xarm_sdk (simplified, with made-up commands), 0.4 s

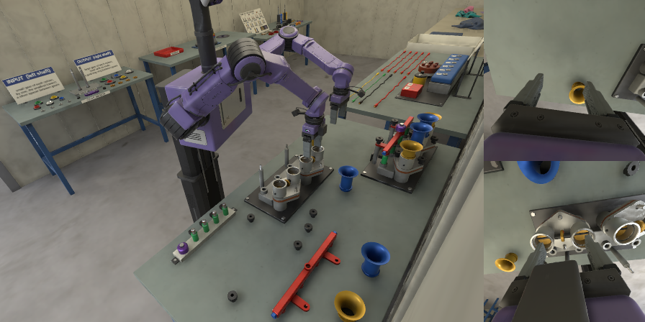R 429 65 157, 0 0 -100, -21 -98 0, 78. L 468 381 141, 0 0 -100, -27 -96 0, 78. Base. Camera 634 -841 781, -41 70 -59, 89 44 -10
right.set_servo_cartesian([428.9, 64.7, 157.1, -179.7, -0.1, -12.4])
right.set_gripper_position(703)
left.set_servo_cartesian([467.5, 380.7, 140.8, 180.0, 0.1, -15.8])
left.set_gripper_position(708)
base.move(0.0, 0.0, 0.0)

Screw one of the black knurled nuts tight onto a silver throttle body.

right.set_servo_cartesian([458.8, -27.6, 165.4, -180.0, 0.1, 31.4])
right.set_gripper_position(396)
left.set_servo_cartesian([467.8, 380.0, 141.0, 180.0, 0.1, -15.8])
